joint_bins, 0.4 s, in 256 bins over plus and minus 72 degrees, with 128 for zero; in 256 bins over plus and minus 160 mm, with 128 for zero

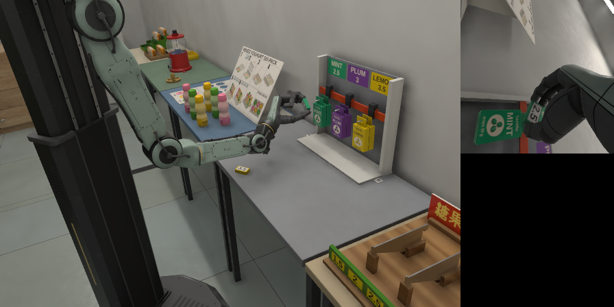R joints -59 8 72 -25 35 -38, 391 595 179, 75 66 5, -57 62 54, 42, tips 19 23 149, 31 84 150, 9 84 150, -13 52 67. Torso joints 720. Base. Camera 808 -652 715, -45 75 -48, 88 47 -10

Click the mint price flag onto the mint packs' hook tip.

137 128 137 76 129 159 60 128 128 128 128 128 128 128 128 128 128 128 128 128 128 128 128
